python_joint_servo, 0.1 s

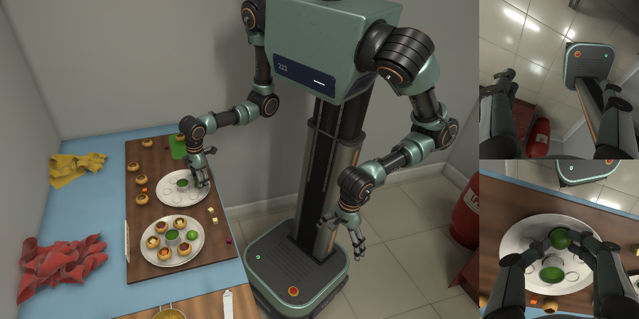R joints -9 -2 107 -2 -98 -84, 366 -232 38, 0 0 -100, 11 99 0, 24, tips 0 -20 146, 12 21 146, -12 21 146. L joints -43 13 130 10 -86 98, 189 270 44, 0 0 -100, 0 -100 0, 126, tips 0 75 145, 12 -74 147, -12 -74 147. Torso joints 808. Base. Camera 816 551 859, -50 -60 -63, -77 64 -1
right.servo_j([-0.157, -0.027, 1.873, -0.031, -1.716, -1.466])
right.gripper.move(0.024)
right.move_thumb(0.000, -0.020, 0.146)
right.move_index(0.012, 0.021, 0.146)
right.move_middle(-0.012, 0.021, 0.146)
left.servo_j([-0.753, 0.232, 2.266, 0.168, -1.502, 1.718])
left.gripper.move(0.126)
left.move_thumb(0.000, 0.075, 0.145)
left.move_index(0.012, -0.074, 0.147)
left.move_middle(-0.012, -0.074, 0.147)
torso.move(0.808)
base.move(0.000, 0.000, 0.000)

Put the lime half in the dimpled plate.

right.servo_j([-0.161, -0.020, 1.871, -0.019, -1.707, -1.454])
right.gripper.move(0.009)
right.move_thumb(0.000, -0.016, 0.144)
right.move_index(0.012, 0.017, 0.145)
right.move_middle(-0.012, 0.017, 0.145)
